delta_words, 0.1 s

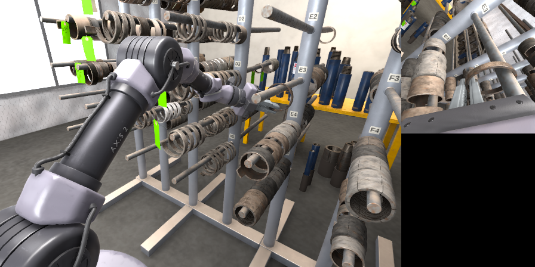R 274 241 770, 92 31 25, 36 -91 -20, 9. Camera 1322, 1 41 91, 100 -2 0

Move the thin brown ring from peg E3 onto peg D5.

R right 0 tipaway 0 close 9
